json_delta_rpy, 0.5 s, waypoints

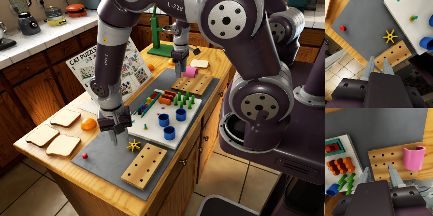R 454 -291 103, 0 1 -100, 2 -100 -1, 52. L 430 234 129, 0 0 -100, -77 -64 0, 27. Base. Camera 56 564 640, 41 -66 -63, -87 -48 -6

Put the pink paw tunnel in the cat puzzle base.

{"right": {"position": {"x": -1.3, "y": -122.5, "z": -8.2}, "rotation": {"roll": -0.4, "pitch": 0.0, "yaw": -0.6}, "grip": 0.70}, "left": {"position": {"x": 0.1, "y": -0.8, "z": 0.1}}}
